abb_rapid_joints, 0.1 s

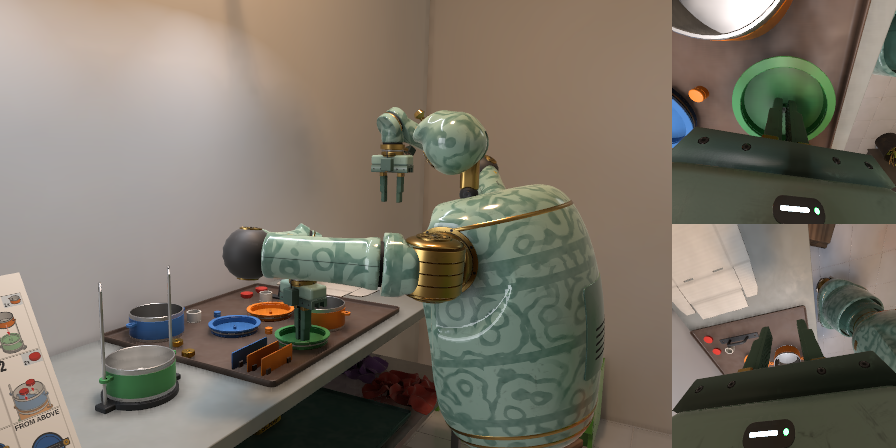R joints 150 59 -102 94 -129 153 64, 464 -354 307, -1 0 -100, -100 -1 1, 36. L joints 108 28 -97 109 -120 101 -56, 475 84 29, 0 1 -100, -96 27 0, 7. Torso joints 201. Base. Camera -222 1130 462, 50 -85 -14, -86 -51 1
T_ROB_R: MoveAbsJ [149.9,58.8,-102.2,94.2,-128.6,153.4,63.7], vmax, fine, tool0;
T_ROB_R: g_MoveTo 35.8;
T_ROB_L: MoveAbsJ [108.0,27.6,-97.4,109.0,-120.5,100.9,-55.8], vmax, fine, tool0;
T_ROB_L: g_MoveTo 6.6;
Set_torso [200.9];
Set_base [0.0,0.0,0.0];

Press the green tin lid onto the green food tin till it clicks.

T_ROB_R: MoveAbsJ [149.9,58.7,-102.1,94.2,-128.6,153.4,63.7], vmax, fine, tool0;
T_ROB_L: MoveAbsJ [112.3,29.8,-95.6,110.1,-117.3,104.4,-56.7], vmax, fine, tool0;
T_ROB_L: g_MoveTo 0.4;
Set_base [0.0,-0.1,0.0];
